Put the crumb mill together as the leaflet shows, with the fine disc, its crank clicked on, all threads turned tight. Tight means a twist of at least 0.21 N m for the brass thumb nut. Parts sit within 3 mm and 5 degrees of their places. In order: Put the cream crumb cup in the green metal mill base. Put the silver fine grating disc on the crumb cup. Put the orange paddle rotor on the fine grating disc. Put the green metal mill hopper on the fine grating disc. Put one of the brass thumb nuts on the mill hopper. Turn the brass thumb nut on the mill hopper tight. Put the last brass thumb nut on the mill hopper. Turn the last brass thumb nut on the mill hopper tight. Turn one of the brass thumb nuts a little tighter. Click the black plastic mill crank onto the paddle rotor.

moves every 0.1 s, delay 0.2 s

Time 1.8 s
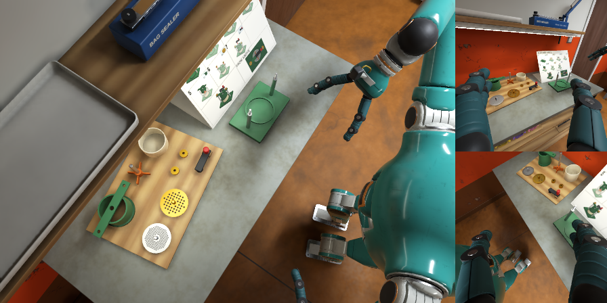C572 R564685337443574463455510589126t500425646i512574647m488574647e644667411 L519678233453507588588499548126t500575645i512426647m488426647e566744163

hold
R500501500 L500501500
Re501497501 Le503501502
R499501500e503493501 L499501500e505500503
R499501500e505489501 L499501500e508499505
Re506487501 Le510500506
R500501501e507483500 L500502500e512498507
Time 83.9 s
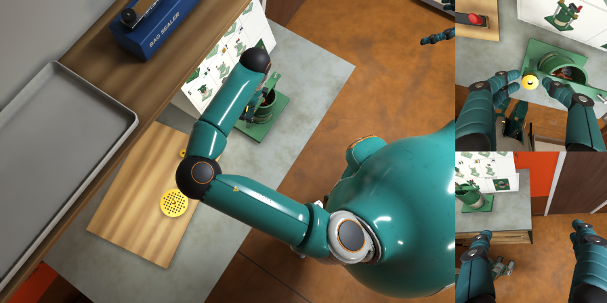C572 R642685403441571540556500583126t500425646i512574647m488574647e722702373 L516722357501600498534502594036t500527645i512474647m488473646e485659290

hold
L500500501t500497500i500504500m500503500
Lt500489500i500512500m500511500
Li500512500
Lt500491500i500505500m500511500
Lt500499500m500499500
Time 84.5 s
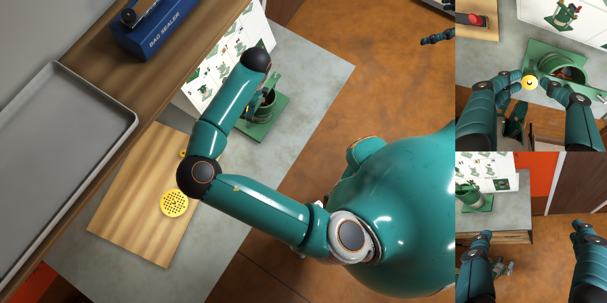C572 R642685403441571540556500583126t500425646i512574647m488574647e722702373 L516722357500600498534502594023t500520645i512481647m488479646e485659290

Lt500496498i500505498m500502499
Lt500492496i500508497m500506497
Lt500489496i500510497m500508497
Lt500490496
Li500510497m500508498
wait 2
L501500500500522499500
L501500499500545499500
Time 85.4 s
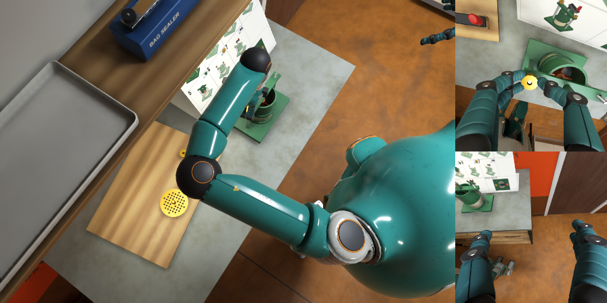C572 R642685403441571540556500583126t500425646i512574647m488574647e722702373 L516722357500600498534502594019t500518645i512483647m488482646e485659290

L500501499500553499500e499503500
L500501499501554499500
L500500499501554499500
L500501499500554499500
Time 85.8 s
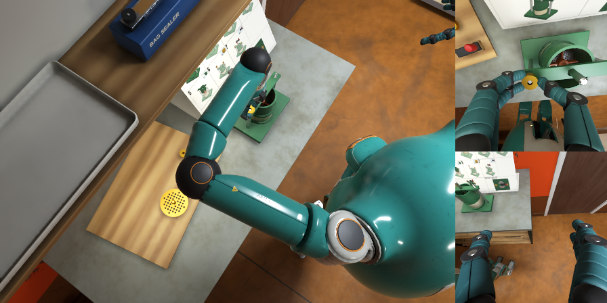C572 R642685403441571540556500583126t500425646i512574647m488574647e722702373 L516722357500600497577501564019t500519645i512483647m488482646e485660290

L499501499500553499500
L499501499500554499500e499503500
L499501499500554499500
L499501499500554499500
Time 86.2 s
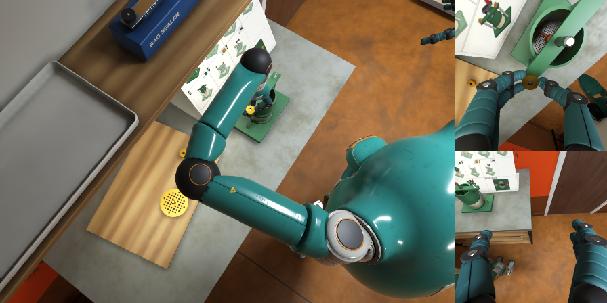C572 R642685403441571540556500583126t500425646i512574647m488574647e722702373 L516722357501600498599499489019t500519645i512484647m488483646e484663290

L498501500500554499500
L498500500500553499500
L498500500501553499500e499503499
L498501500501551499500t500491497i500506498m500504499
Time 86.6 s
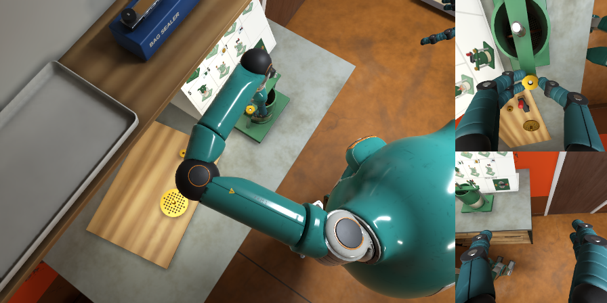C572 R642685403441571540556500583126t500425646i512574647m488574647e721702373 L516722356500600498561498421019t500519645i512484647m488483646e484665290

L498500500500540500500t500497499i500502499m500501499
L498500501500527500500t500501500i500499500m500499500
L498501501500514500500t500502500i500498500m500498500
Lt500503500i500497500m500496500
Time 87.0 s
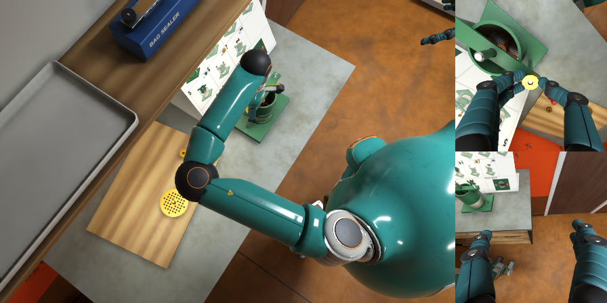C572 R642685403441571540556500583126t500425646i512574647m488574647e721702373 L516722356500600498494498400020t500520645i512483647m488483646e483667290

L500500500t500504500i500496500m500495500
Li500494499m500495500
Li500496500
hold
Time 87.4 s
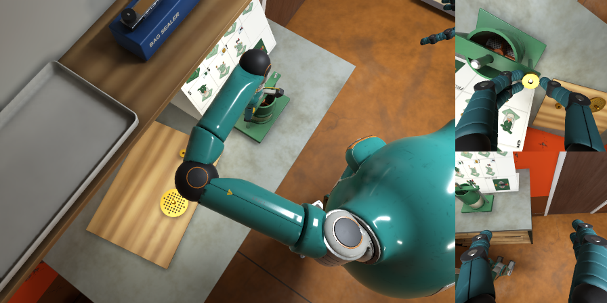C572 R642685403441571540556500583126t500425646i512574647m488574647e721702373 L516722356500600498481498402027t500523645i512480647m488479646e483667290

L500500500500487500500i500499500
L500500500500463500500e501495499
L501500500500446501500
L501499500500440501500
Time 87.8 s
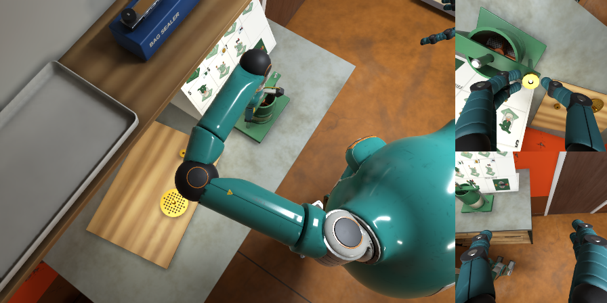C572 R642685403441571540556500583126t500425646i512574647m488574647e721702373 L516722356500600498489498401032t500525645i512476647m488476646e483667290

L501501500499439501500
L500500501500439501500e501494500
L500500501500440501500
L500499501500440501500
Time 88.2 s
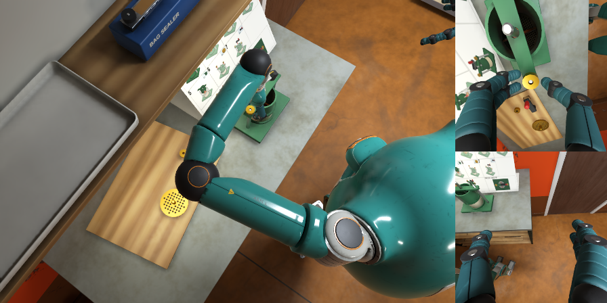C572 R642685403441571540556500583126t500425646i512574647m488574647e722702373 L516722356500600498567498426032t500525645i512475647m488476646e484665290

L500500501500440501500e502492500
L500500501500440501500
L500499500500440501500
L500500500500440501500
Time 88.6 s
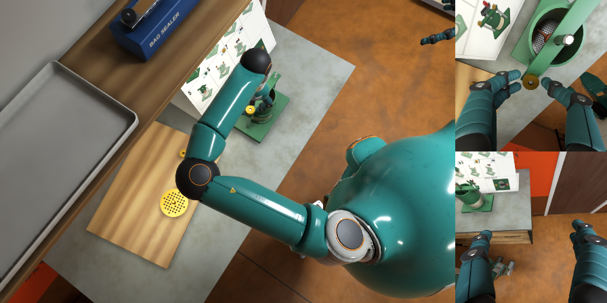C572 R642684403441571540556500583126t500425646i512574647m488574647e722702373 L516722357500600498600500506032t500525645i512475647m488476646e484662290

L500500500500440501500e502492500
L500500501500439501500
L500500501500440501500
L499500500499441501500
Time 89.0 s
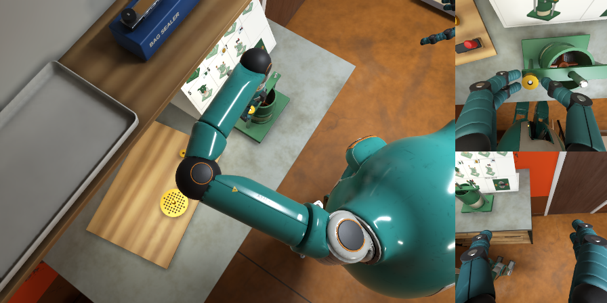C572 R642685403441571540556500583126t500425646i512574647m488574647e721702373 L516722357500600498557502582032t500525645i512475647m488476646e485660290

L499500500499440501500e503492501
L500500500500439501500
L500500500500440501500
L499500499500440501500
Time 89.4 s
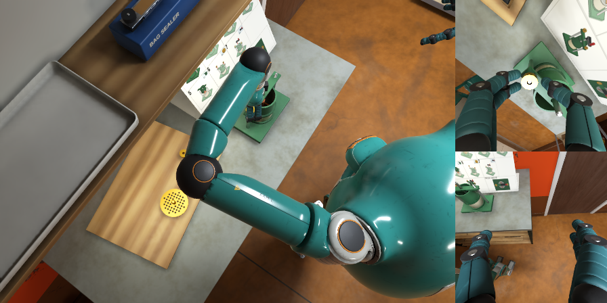C572 R642684403441571540556500583126t500425646i512574647m488574647e721702373 L516722357500600497471503596032t500525645i512475647m488476646e486657290

L499500499500439501500e503490499
L500500499500440501500
L501500500500440501500
L500500500500439501500
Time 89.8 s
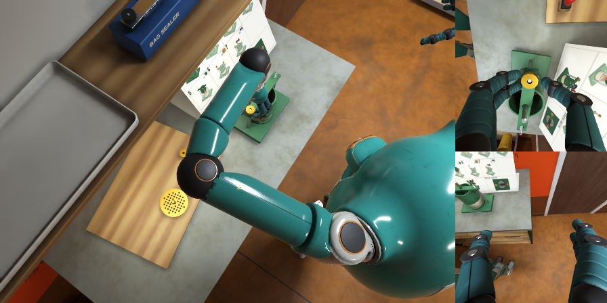C572 R642685403441571540556500583126t500425646i512574647m488574647e721702373 L515722357500600498407501537032t500525645i512475647m488476646e487654290

L500500500500448501500t500492500i500508500m500507500
L500499499500465500500t500489500i500512500m500511500
L500500499500480500500t500495500i500505500m500504500
L500500500500492500500t500498498i500501499
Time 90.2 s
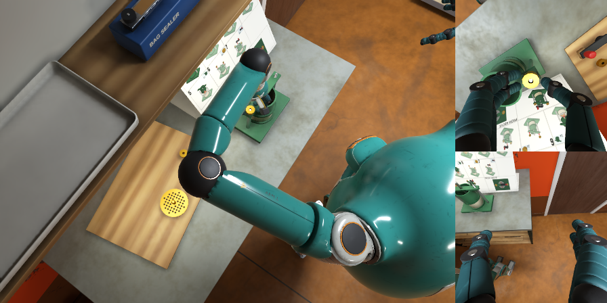C572 R642685403441571540556500583126t500425646i512574647m488574647e721702373 L516722357500600498411499455029t500523646i512477647m488477646e488651289

Lt500494497i500504498m500501499
Lt500490496i500506497m500505498
hold
Lt500490497i500508498m500505499
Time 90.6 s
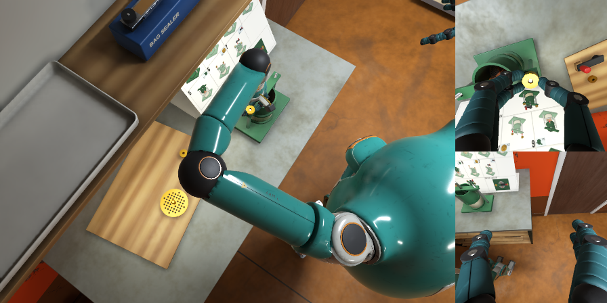C572 R642685403441571540556500583126t500425646i512574647m488574647e721702373 L515722356500600498420499439019t500519645i512481646m488483646e488650289

Lt500493498i500506499m500502500
hold
Lt500492497i500507498m500504499
L501500500500513500500t500490496i500508497m500505498e501499501
L500500500500537499500
L500500500500554499500t500493498i500506498m500502499
L499500500500559499500t500492497
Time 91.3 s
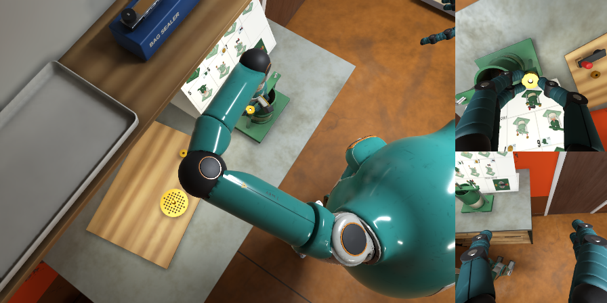C572 R642684403441571540556500583126t500425646i512574647m488574647e721702373 L515722356500600498412499452018t500518645i512482646m488485646e488650289

L499500500500560499500t500491497i500508498m500504499e498506501
L499500500500560499500t500491497i500509497m500505498
L500500500500561499500i500510497m500506498
L499500500501561499500
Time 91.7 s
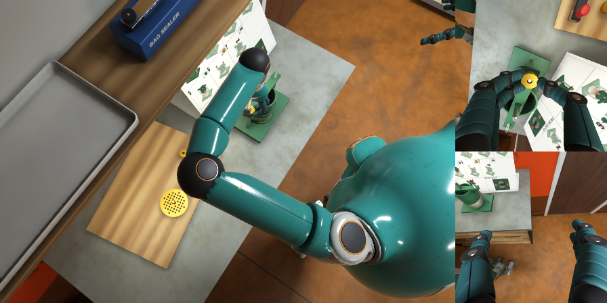C572 R642685403441571540556500583126t500425646i512574647m488574647e722702373 L515722357501600498407502537018t500517645i512481647m488483646e487654289

L499500500501560500500e499505501
L499500500501560500500
L499500500500560499500
L499501500500561499500
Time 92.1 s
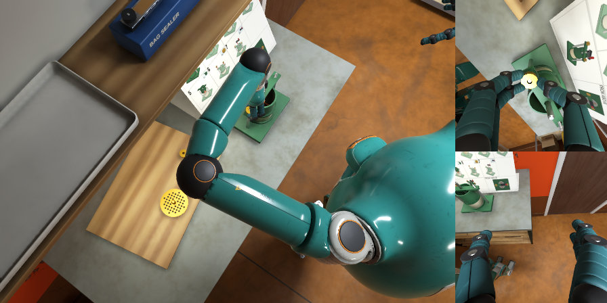C572 R642684403441571540556500583126t500425646i512574647m488574647e722702373 L516722357500600498471502596018t500517645i512481647m488484646e486657290

L499500501501560499500e499505501
L499500501501560499500
L499500501501560499500
L500500501501561499500
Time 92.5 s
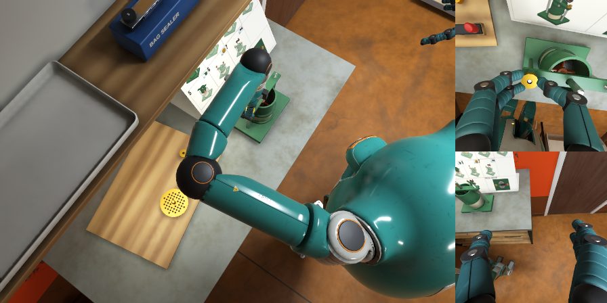C572 R642685403441571540556500583126t500425646i512574647m488574647e721702373 L517722357501600498557502582018t500517645i512481647m488484646e485660290

L500500501501561499500e499504500
L500500501501560499500
L500500501501560499500
L501500501501560499500
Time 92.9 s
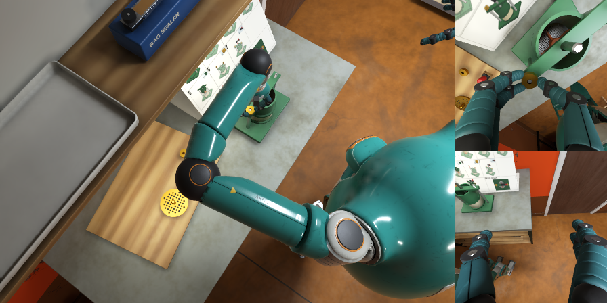C572 R642684403441571540556500583126t500425646i512574647m488574647e721702373 L517722356501600497600500506018t500517645i512481647m488484646e484662290

L501500501500561499500e500503501
L501500501500560499500
L501500501501561499500
L501500501501561498500
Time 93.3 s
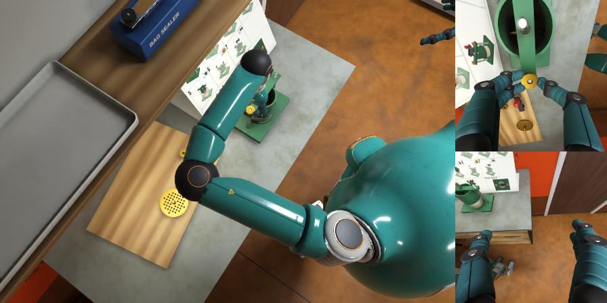C572 R642684403441571540556500583126t500425646i512574647m488574647e721702373 L516722356500600497567498426018t500518645i512481647m488484646e484665290

L502500500500551499500t500496499i500505499m500503499
L502500500500536499500t500499500i500500501m500499500
L502500500500521499500t500501500i500498500m500498500
L502500500500509500500t500503500i500497500m500497500
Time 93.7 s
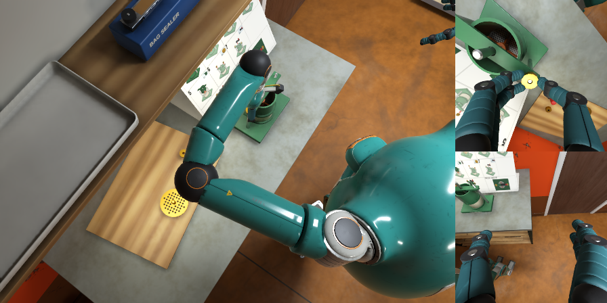C572 R642685403441571540556500583126t500425646i512574647m488574647e722702373 L516723356500600498494498400019t500518645i512481647m488484646e483667290

Lt500504500i500496500m500497500
Lt500506500i500496500m500495500
Lt500504500m500495501
L500500500500492500500e500495499
